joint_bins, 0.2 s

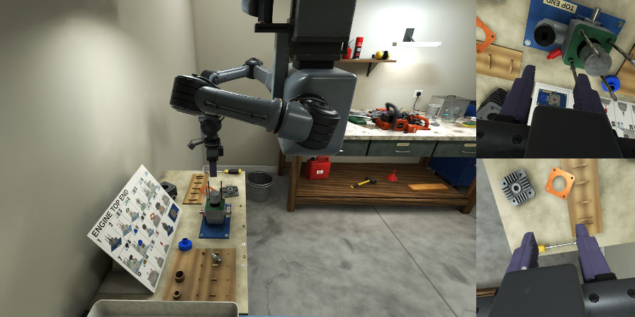R joints 115 72 -117 119 -73 16 47, 400 -325 303, 0 26 -97, 100 0 0, 46. L joints 102 -6 -109 101 -70 9 22, 350 -70 236, 0 5 -100, -11 99 5, 47. Torso joints 721. Base. Camera 228 833 772, 1 -89 -46, -100 -2 0

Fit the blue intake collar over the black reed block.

127 128 128 128 129 127 128 125 148 144 125 141 130 144 161 191 129 128 128 128
